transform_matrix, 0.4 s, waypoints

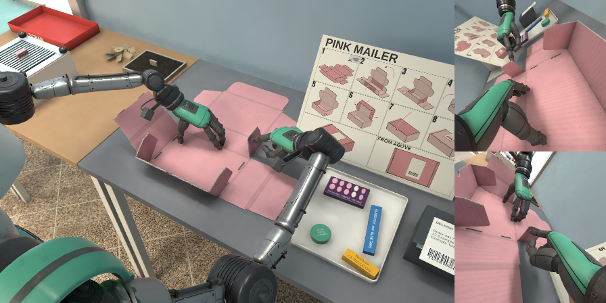R 654 -210 41, 11 20 -97, 47 85 23, 0, tips 33 78 95, 39 122 115, 5 40 64, -10 38 59, -22 37 54. L 628 15 15, 2 -2 -100, -31 95 -3, 96, tips 15 10 123, 21 -105 124, 4 -106 126, -13 -107 122, -28 -104 102. Base. Camera 29 -494 783, 57 40 -72, 53 -85 -5
right matrix: -0.878 0.467 0.108 0.654 0.479 0.855 0.200 -0.210 0.001 0.227 -0.974 0.041; gripper: 0.000; thumb: 0.033 0.078 0.095; index: 0.039 0.122 0.115; middle: 0.005 0.040 0.064; ring: -0.010 0.038 0.059; little: -0.022 0.037 0.054
left matrix: -0.952 -0.307 0.019 0.628 -0.307 0.951 -0.025 0.015 -0.010 -0.029 -1.000 0.015; gripper: 0.096; thumb: 0.015 0.010 0.123; index: 0.021 -0.105 0.124; middle: 0.004 -0.106 0.126; ring: -0.013 -0.107 0.122; little: -0.028 -0.104 0.102
base: 0.000 0.000 0.000

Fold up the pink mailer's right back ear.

right matrix: -0.878 0.479 0.011 0.657 0.479 0.878 0.026 -0.167 0.003 0.028 -1.000 0.046; thumb: 0.033 0.079 0.094; index: 0.032 0.113 0.120; ring: -0.010 0.038 0.058
left matrix: -0.954 -0.301 0.001 0.627 -0.301 0.954 -0.009 0.017 0.001 -0.009 -1.000 -0.003; thumb: 0.015 0.007 0.123; index: 0.022 -0.106 0.124; middle: 0.003 -0.109 0.126; ring: -0.013 -0.107 0.121; little: -0.028 -0.105 0.102
base: 0.000 0.000 0.001
